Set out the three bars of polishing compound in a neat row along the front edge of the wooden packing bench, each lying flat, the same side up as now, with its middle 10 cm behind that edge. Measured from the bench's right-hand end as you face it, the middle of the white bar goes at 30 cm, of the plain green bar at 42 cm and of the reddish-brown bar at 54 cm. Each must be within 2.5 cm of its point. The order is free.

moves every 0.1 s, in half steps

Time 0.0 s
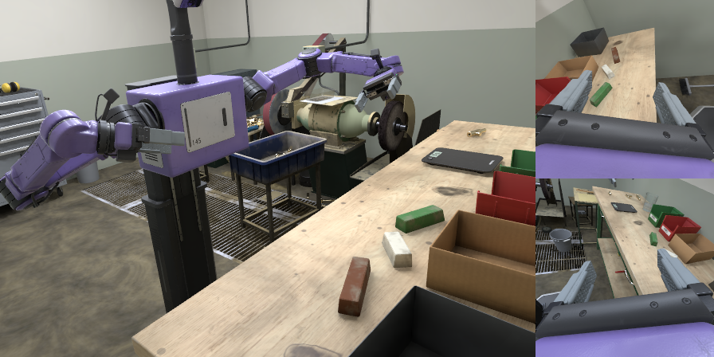C522 R445565466586528542550461423094e339593485 L571565539458529414426543551094e538546648

hold
Re492486504
Re480464509
Re471444513
Re469432515
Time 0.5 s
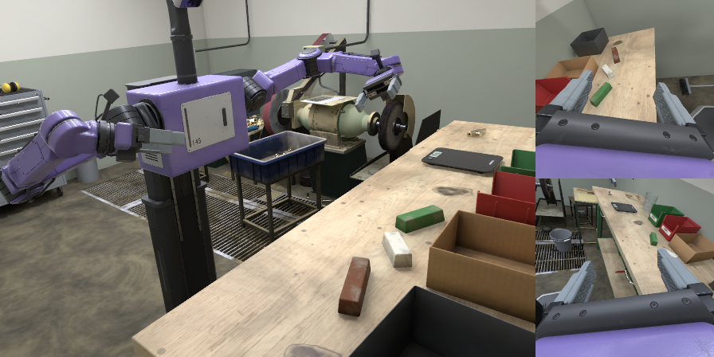C522 R445565466586528542550461423094e337589486 L571565539458529414426543551094e538547648

Re471428517
Re473424517
Re477422517
Re481422517
Re485422515
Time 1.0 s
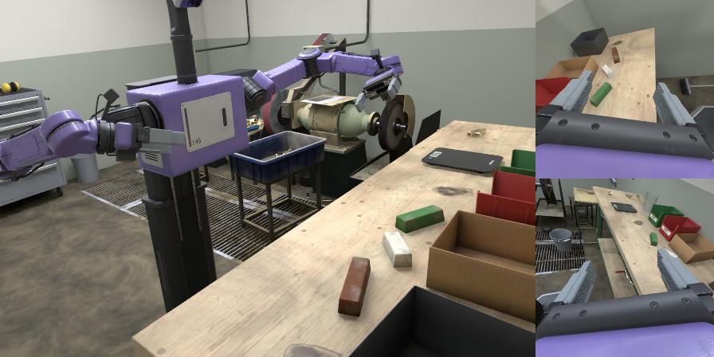C522 R445565466586528542550461423094e332575489 L571565539458529414426543551094e538546648

Re489420518 Le500504502
Re491416520
Re497414518
Re501414518
Re505414518
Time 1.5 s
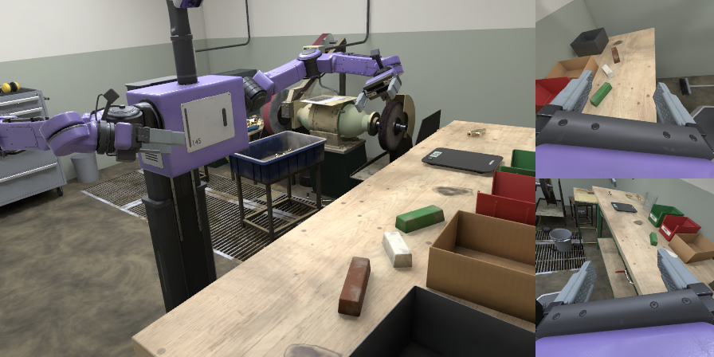C522 R445565466586528542550461423094e331559493 L571565539458529414426543551094e538547648

Re509414518
Re513412519
Re519412519
R510504496502504500500e522426509
R533514485506516502500
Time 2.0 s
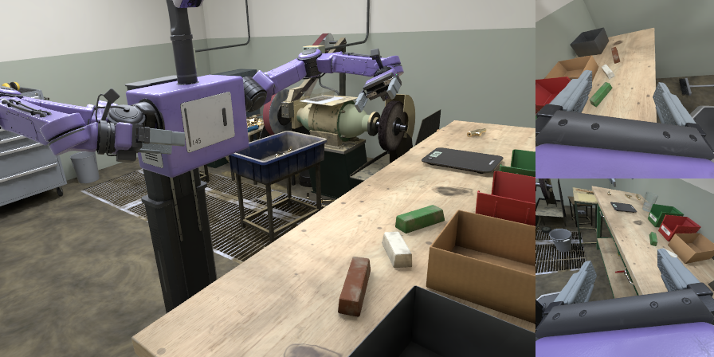C522 R446565466587528541549461422094e333542496 L571565539458529414426543551094e538547648

R557524476510528504500
R571530467514540505500
R577532465516546507500
R577530465516550507500
R577530465516550507500
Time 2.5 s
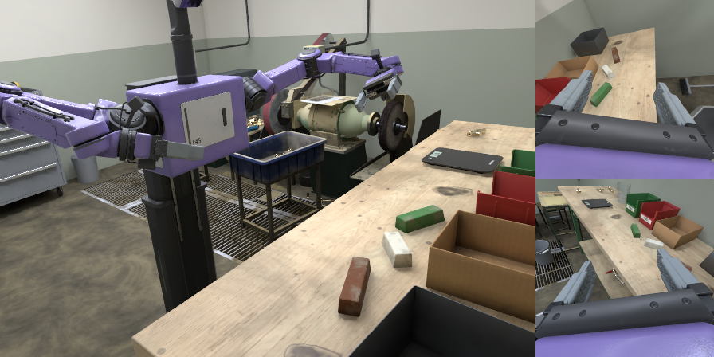C522 R459571460594528521529471409094e337538491 L571565539458529414426543551094e538547648

R577530465516552507500
R577530465516552507500
R577530465516552507500
R573524467516548505500
R561520470514542503500e544498438
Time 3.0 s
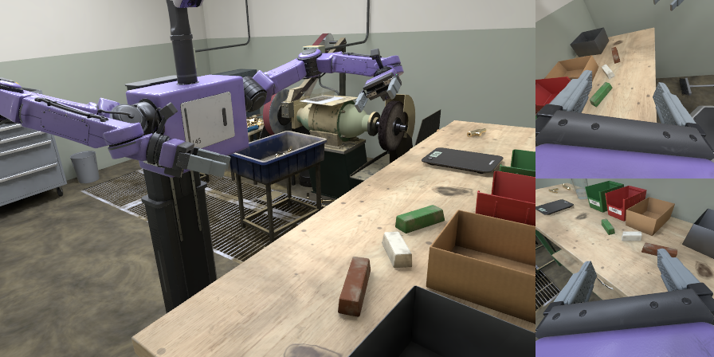C522 R474576453595532493499481402094e344535480 L571565539458529414426543551094e538547648

R549514472510538500500e525550433
R539518481510530504500e515598429
R539526485510530508500e517628419
R549530486514532511500e546650406
R563530480514540509500e578658399
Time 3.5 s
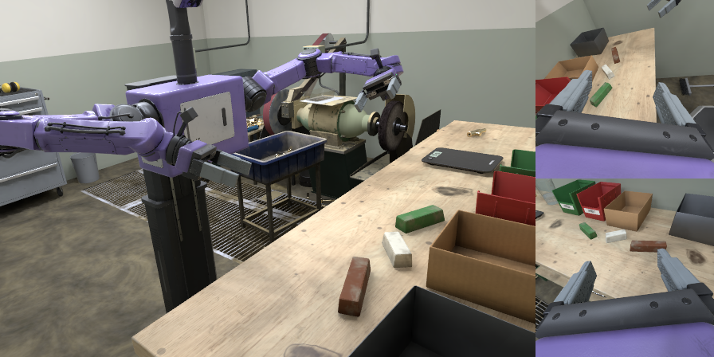C522 R483580449590535475478488403094e349551466 L571565539458529414426543551094e538547648

R571528475516546509500e610656400
R575528473518550507500e631632411
R573526471518550507500e645604427
R573526473516550505500e650580442
R573528473516550507500
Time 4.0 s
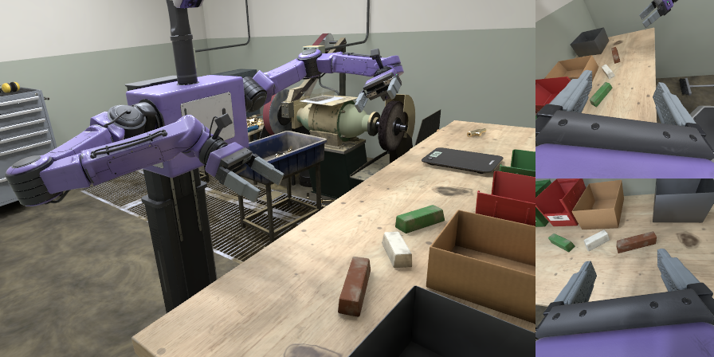C522 R496586443577544453449496414094e371575450 L571565539458529414426543551094e538547648

R573528475516552507500
R573530473516552507500
R571530475516552507500
R569530473514552507500
R569530475514552505500
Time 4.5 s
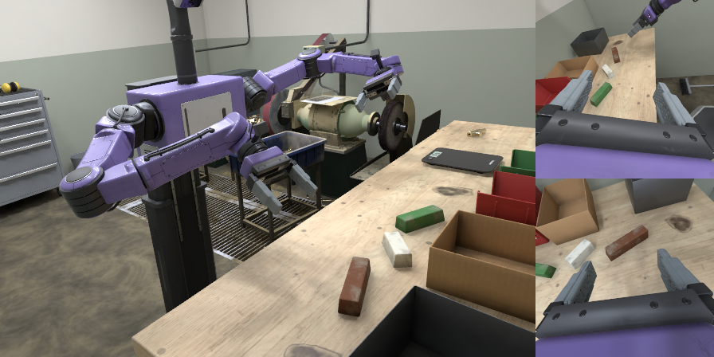C522 R510593438555554436424501435094e400582446 L571565539458529414426543551094e538547648

R567530473514552505500
R567532473516550505500
R565532472516550507500
R563534470516550507500
R561534468514550507500
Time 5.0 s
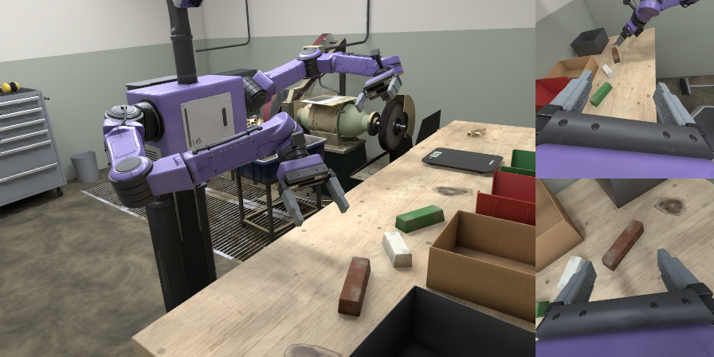C522 R523600433530563428407503464094e424580450 L571565539458529414426543551094e538547648

R559538466514552505500
R557540466514550505500
R551544462514550505500
R542550458514546505500
R530548457512538504500
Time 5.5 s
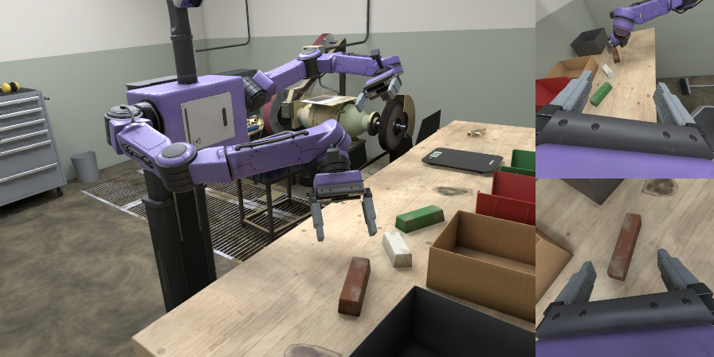C522 R533609426503571430400501496094e446577462 L571565539458529414426543551094e538547648

R515534469508526502500
R507518482
hold
hold
hold
hold
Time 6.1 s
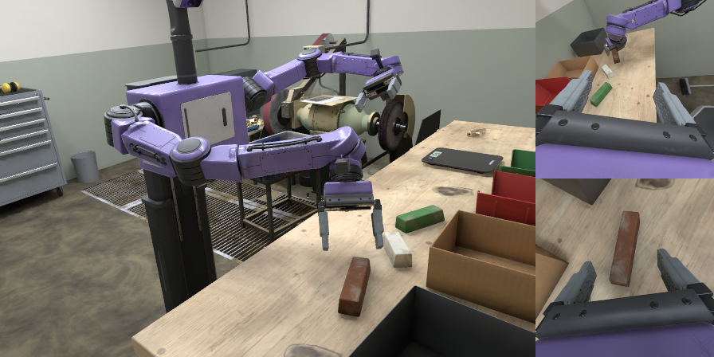C522 R534612423497573432400500505094e453577469 L571565539458529414426543551094e538547648

R499518480
R497536462
R496556446
R498562440502498498500
R498560444
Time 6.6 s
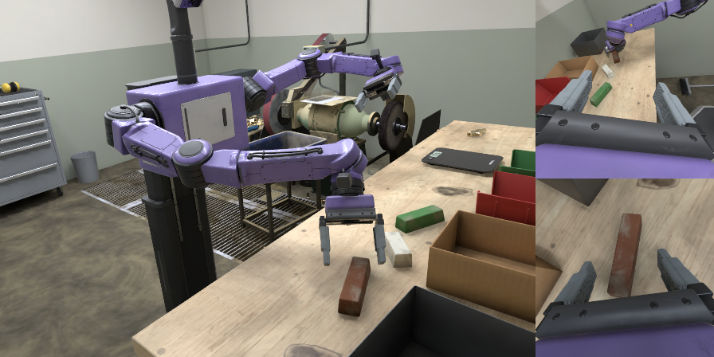C522 R534619416496573432400500505094e453579471 L571565539458529414426543551094e538547648

R498550454
R499532470
hold
R500506494
hold
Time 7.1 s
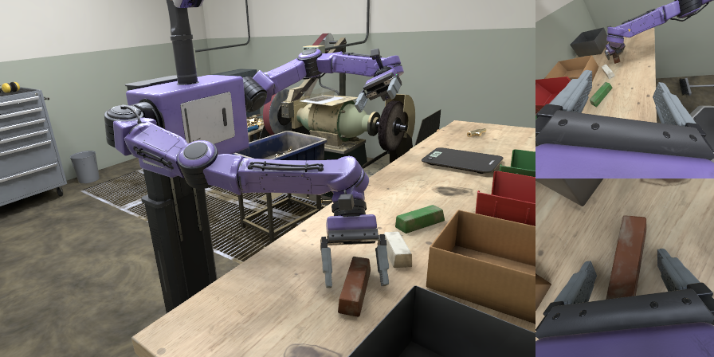C522 R534625410498574433400500504094e455581473 L571565539458529414426543551094e538547648

hold
hold
R500500500500500500460
R500500500500500500460
R500500500500500500460
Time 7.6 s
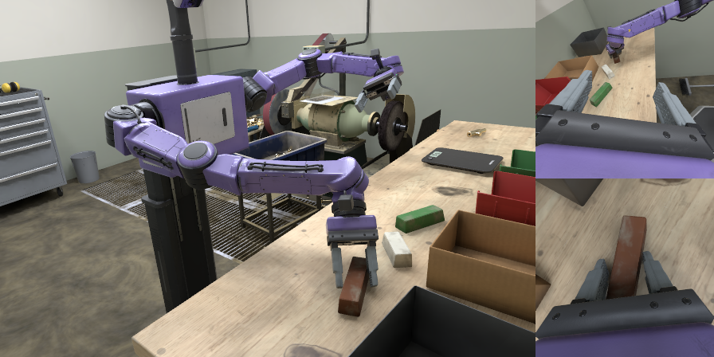C522 R534625410498574433400500504046e455581473 L571565539458529414426543551094e538547648

R500500500500500500460
R500502500500500500490
R500502500500500500490
R500502500500500500490
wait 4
R503480520500492500500
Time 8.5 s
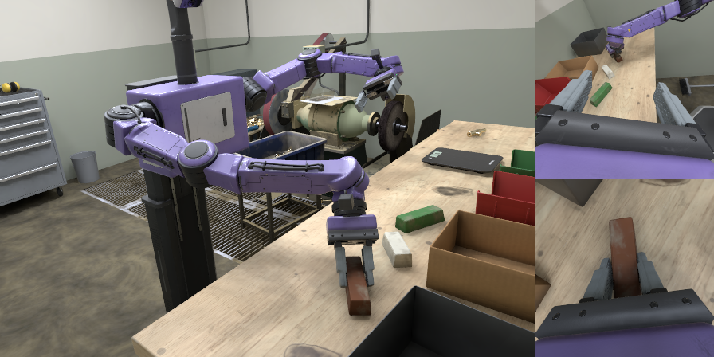C522 R534625410497574432400500504039e455580473 L571565539458529414426543551094e538547648

R506460544500482500500e460514458
R509448574500470500500
R508450596500460500500
R508460610500454500500
R510472618500450500500
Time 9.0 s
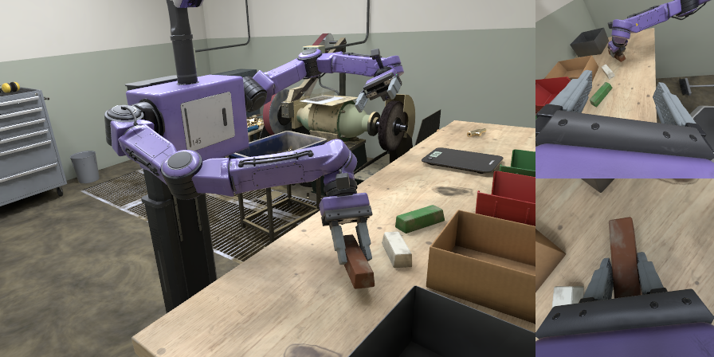C522 R535618423510574433401500486039e446583464 L571565539458529414426543551094e538547648

R509482622500448500500
R511488623500448500500
R511494625500448500500e470522487
R509498624500450502500e478524493
R509504624500452500500
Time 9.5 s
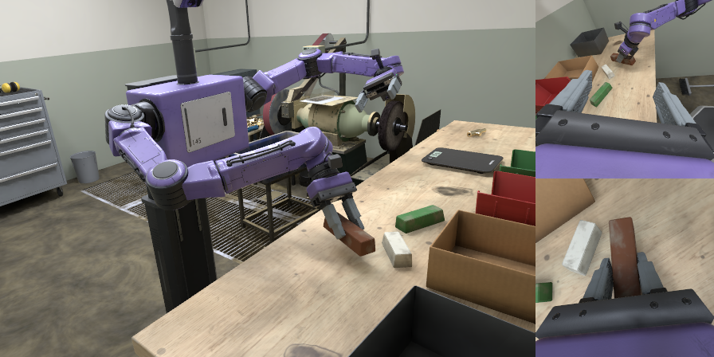C522 R537616446532574440411500453039e439587460 L571565539458529414426543551094e538547648

R510508614500458500500
R507506584500470500500
hold
R501500522
hold
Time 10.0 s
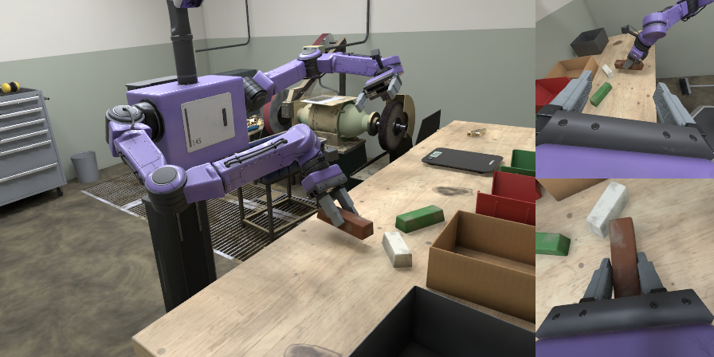C522 R539617461542574447422500438039e438590460 L571565539458529414426543551094e538547648

hold
hold
R501504526500488500500
R502512552500478500500
R503522570500470500500
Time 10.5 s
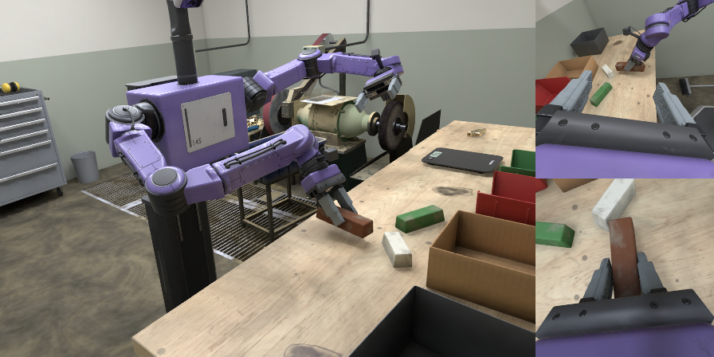C522 R539619465545574450426500433039e438591460 L571565539458529414426543551094e538547648

R503530570500468500500
R504536556
R501536538502486500500
R501526520
R500514510
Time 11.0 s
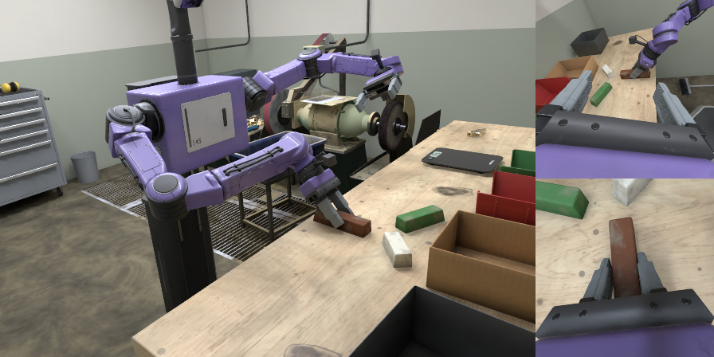C522 R540625474551574457435500424039e437595462 L571565539458529414426543551094e538547648

hold
hold
hold
R500500500500500500540
R500500500500500500540
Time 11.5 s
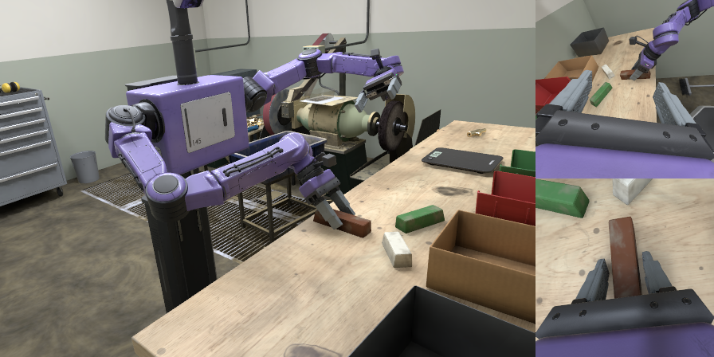C522 R540625474551574456435500424068e437595462 L571565539458529414426543551094e538547648

R500496500500500500540
R500488498500500500515
R510460500500494500500
R522434501500488498500e512478498
R542428500498476496500
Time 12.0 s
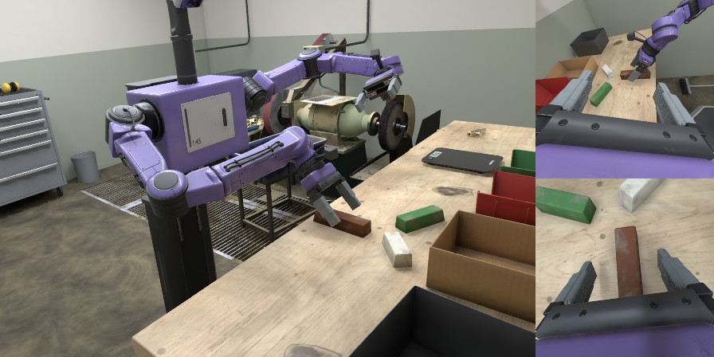C522 R541619474553574458438500422094e437593461 L571565539458529414426543551094e538547648

R556440498498464492500
R568456495496454490500
R574470493496450490500
R576480493496448490500
R578488493496448490500
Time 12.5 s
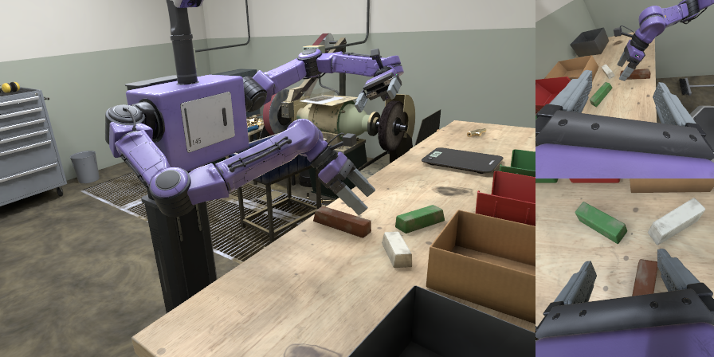C522 R555612473567570475464501407094e440592463 L571565539458529414426543551094e538547648

R578494493496448490500
R578500495496448488500
R578508493496452488500
R576514495498456490500
R556514496498470492500
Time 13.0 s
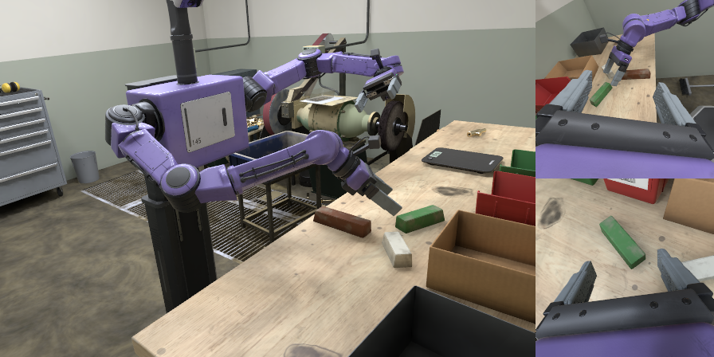C522 R570612472575566496495500400094e445592467 L571565539458529414426543551094e538547648

hold
hold
hold
hold
hold
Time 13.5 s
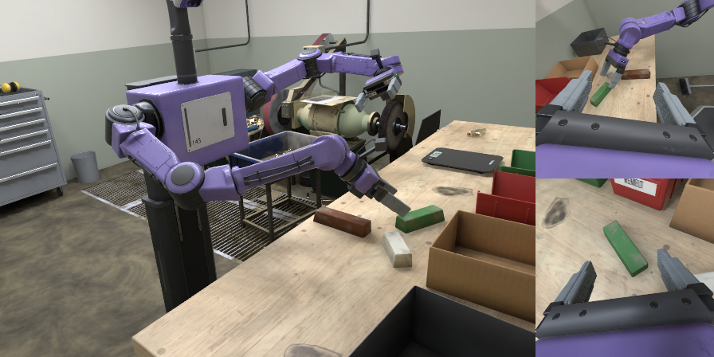C522 R572613472577564500500500400094e447592469 L571565539458529414426543551094e538547648

R522516499500498500500
R544534498
R564548498
R570554501500498500500
R564552502
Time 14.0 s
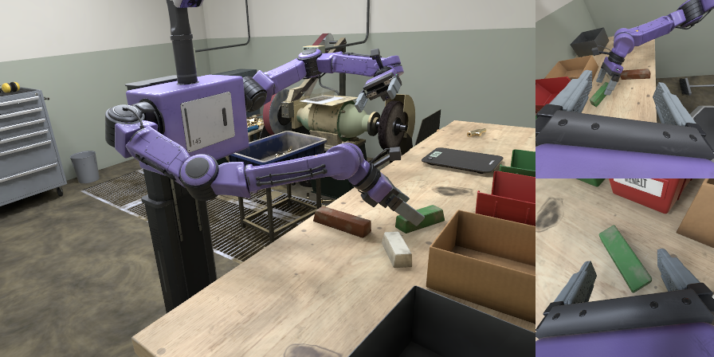C522 R581620472576565501501500400094e454590477 L571565539458529414426543551094e538547648

R552546502
R532530501
hold
hold
hold
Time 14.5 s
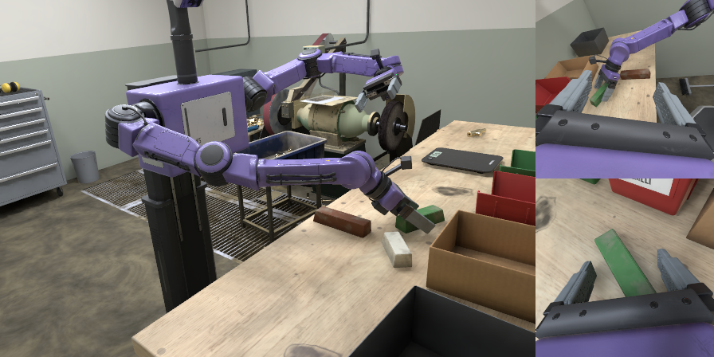C522 R587625472576564501501500400094e462585487 L571565539458529414426543551094e538547648

hold
hold
R500500500500500500460
R500500500500500500460
R500500500500500500460
R500502500500500500490
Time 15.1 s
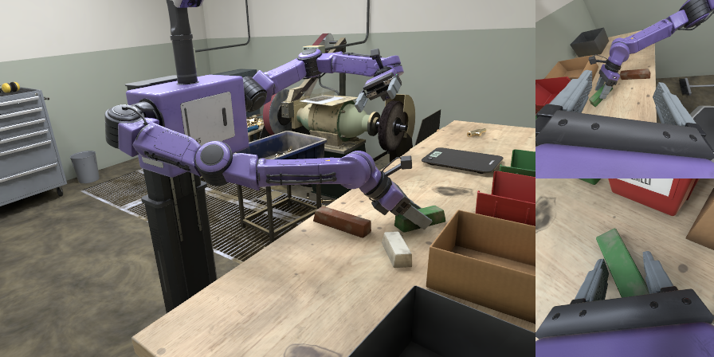C522 R587625472577564501501500400054e462585487 L571565539458529414426543551094e538547648

R500502500500500500490
R500500500500500500460
R500500500500500500460
R500502500500500500490
R496496498500502500490
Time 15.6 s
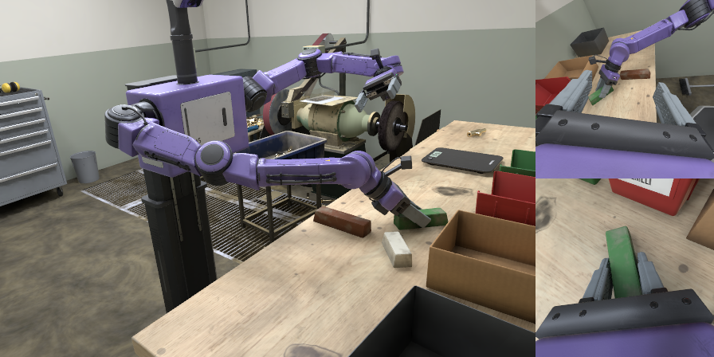C522 R587625472577564501502500400040e462585487 L571565539458529414426543551094e538547648

R480472491500508500490
R457448484500514500500
R419434477500524500500
R385436470500530498500
R361452467500536498500
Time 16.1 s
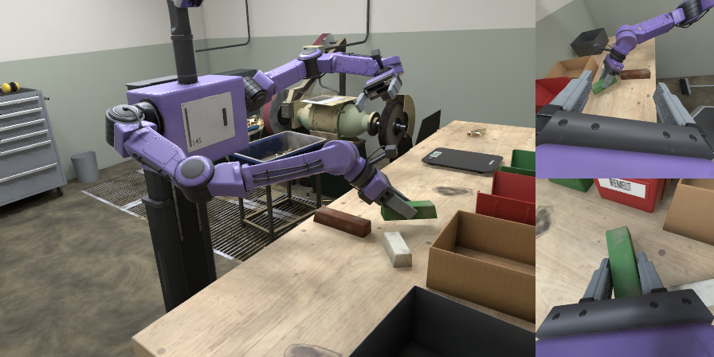C522 R575616468576564491489500401039e452590473 L571565539458529414426543551094e538547648

R351466462500540500500
R347480462502542500500
R347490460502542500500
R347500458500542500500
R347510458500542500500
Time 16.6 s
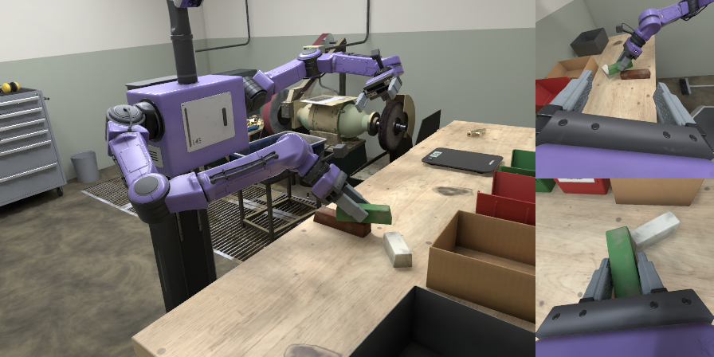C522 R546613460571564471462500407039e429593456 L571565539458529414426543551094e538547648

R355520460500538500500e393508464
R369526467500534500500
R409522477
R446512486
hold
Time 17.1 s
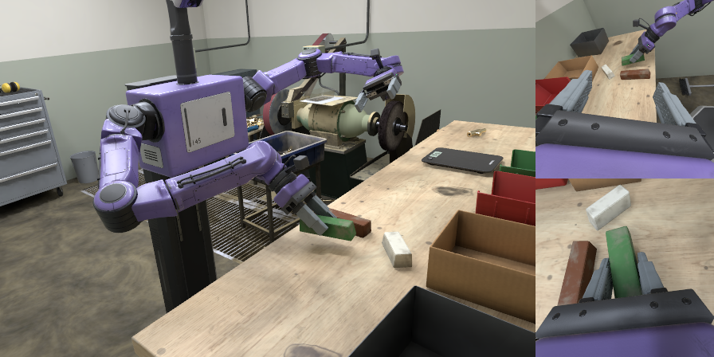C522 R527617455565564460447500415039e412594451 L571565539458529414426543551094e538547648

hold
R498498500500502500500
hold
hold
hold
R484508495500510500500
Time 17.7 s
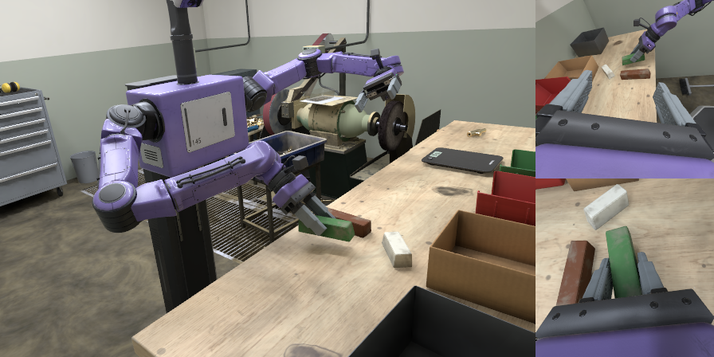C522 R526617455565564459446500416039e412594451 L571565539458529414426543551094e538547648

R468516491500518500500
R458528486500524500500
R458532486500522500500
R468536491500516500500
R480534495
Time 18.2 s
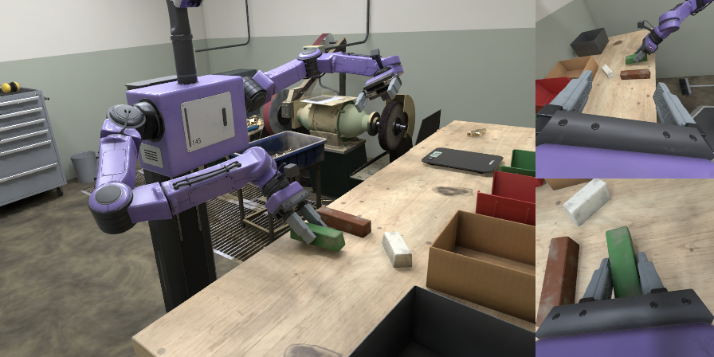C522 R520622453559564451436500423039e409595451 L571565539458529414426543551094e538547648

R488524500
hold
hold
R498502500
hold
R500502500500500502500
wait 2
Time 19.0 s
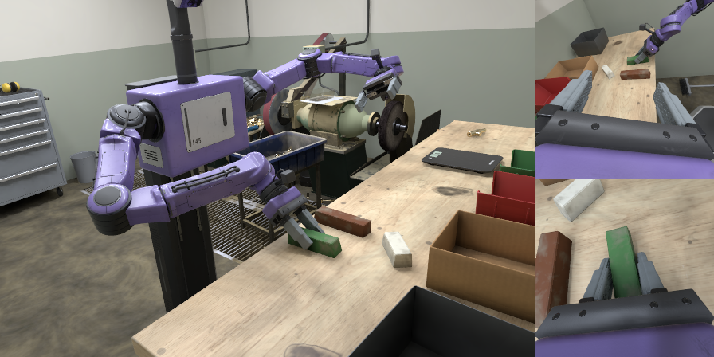C522 R519625453559564450435500424039e408596451 L571565539458529414426543551094e538547648

R500502500500500502540
R500500500500500502540
R500496498500500500535
R502486500
R512462502500502500500
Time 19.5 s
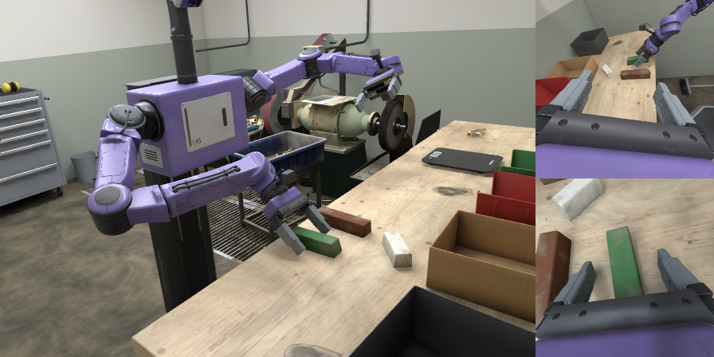C522 R519625453558564450435500424094e408595451 L571565539458529414426543551094e538547648

R528438507500506500500e546480500
R558430508500518502500e588476509
R584436507502530502500
R606452504502538502500
R618466502500542502500
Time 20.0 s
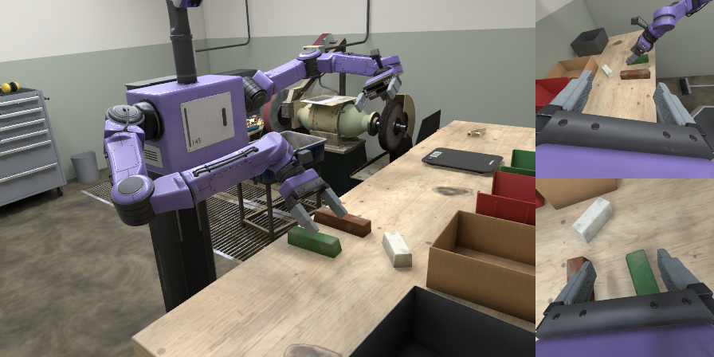C522 R530614453551565444426500433094e424591453 L571565539458529414426543551094e538547648

R624480499500544502500
R624492495500544500500
R614504490500538500500
R599512486500532500500
R566514489
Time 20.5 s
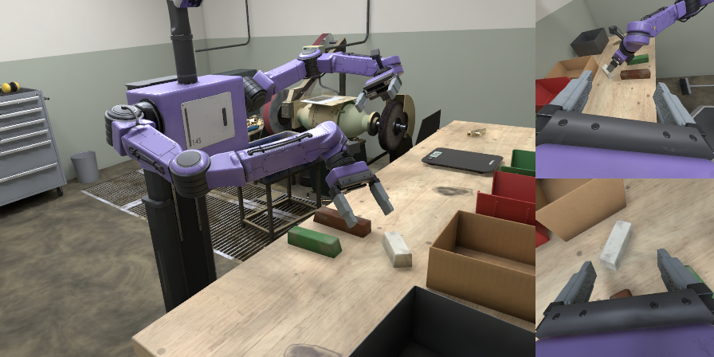C522 R551612452535566433412499453094e452584471 L571565539458529414426543551094e538547648

hold
hold
hold
hold
hold
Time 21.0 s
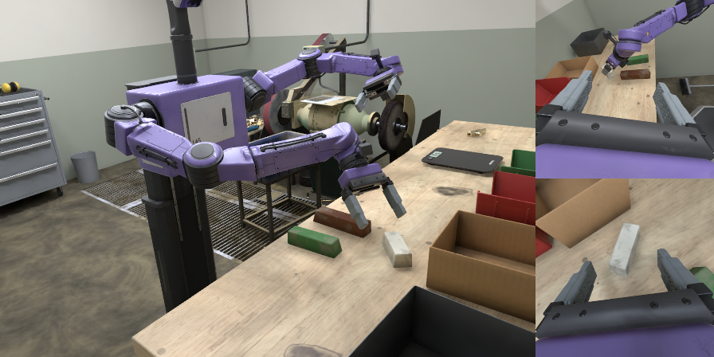C522 R557613451530566431409499459094e457583477 L571565539458529414426543551094e538547648

R509518480498502498500
R517534463
R524548445496504498500
R528554437
R526552443498502498500
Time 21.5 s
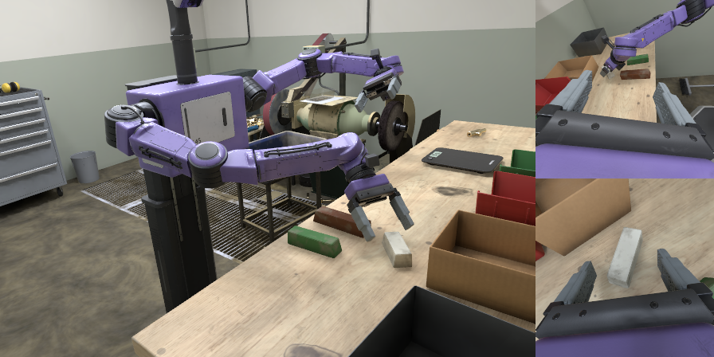C522 R560619444530565430408499461094e460584481 L571565539458529414426543551094e538547648

R522544453
R513528470
hold
R502506494
hold
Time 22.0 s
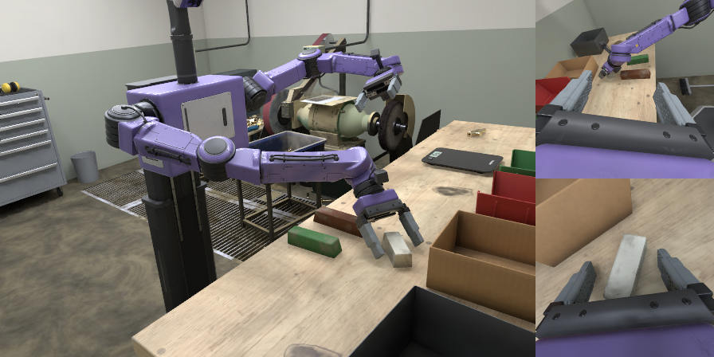C522 R563625438530564430408500461094e463583488 L571565539458529414426543551094e538547648

hold
hold
R500500500500500500460
R500500500500500500460
R500500500500500500460
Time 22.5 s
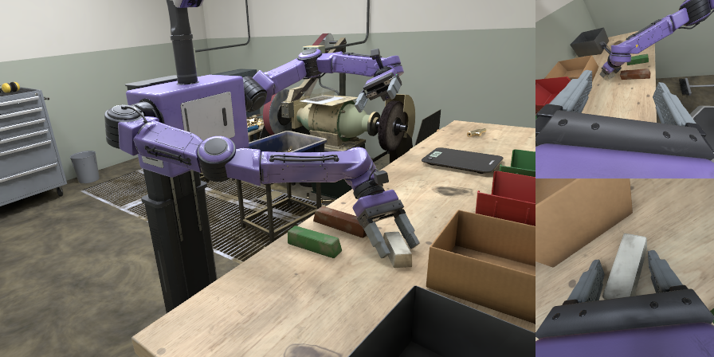C522 R563625438530564430408500461056e464583488 L571565539458529414426543551094e538547648

R498500500500500500460
R500502500500498500460
R500502498500500500490
R498496498500500500490
R488472496500500500490
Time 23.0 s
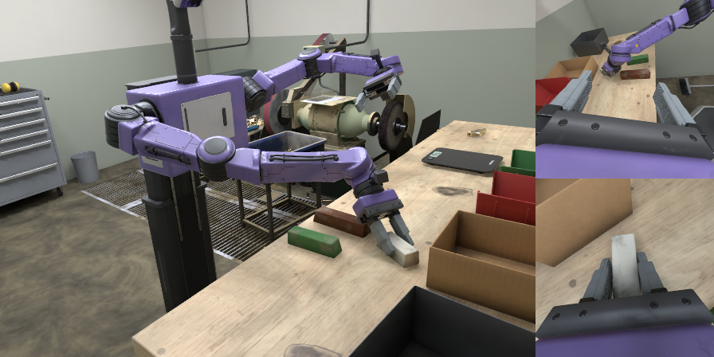C522 R563625438530564429408500461039e463583488 L571565539458529414426543551094e538547648

R474444493500498500500
R448436488500490500500e430520397
R420444487500484500500
R395464482500476500500
R377478479500470500500
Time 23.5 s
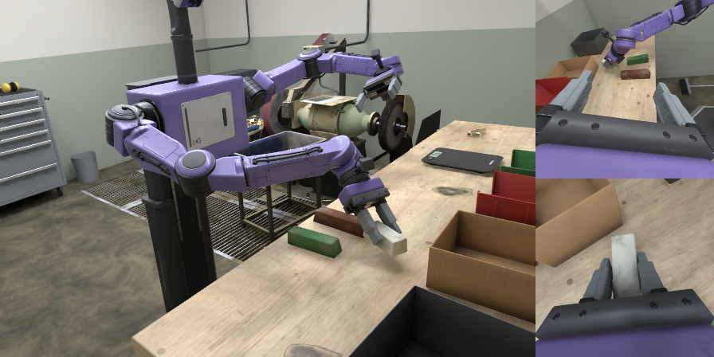C522 R553616437535564432411500455039e450586470 L571565539458529414426543551094e538547648

R367490479500466500500
R361498481500464500500
R359500481500464500500
R357504481500462502500
R363508481500464502500e323510463
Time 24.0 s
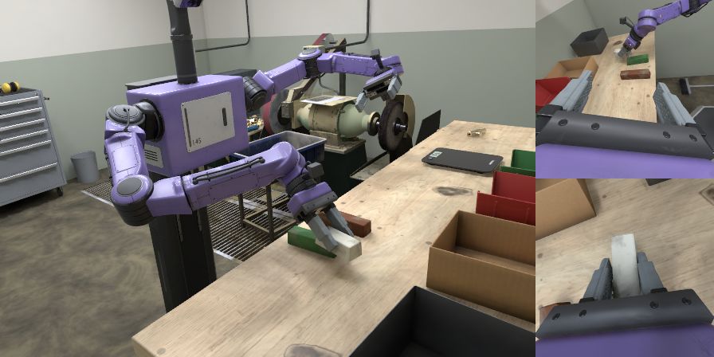C522 R530615433549564441422501437039e418592452 L571565539458529414426543551094e538547648

R369512481500468502500
R397512484498476500500
R432506489
hold
R488500500500496500500
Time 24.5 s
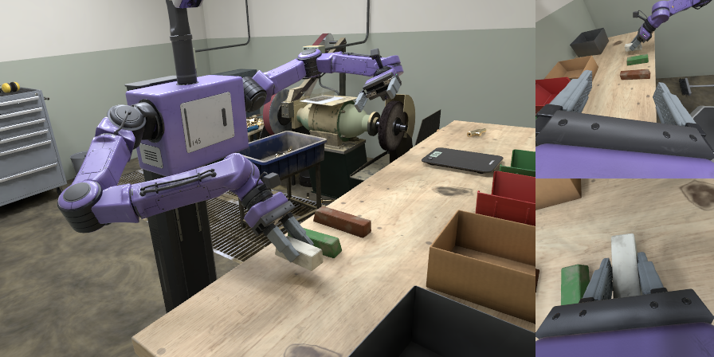C522 R509617429558564450435500424039e395592449 L571565539458529414426543551094e538547648

hold
hold
hold
hold
R500498500
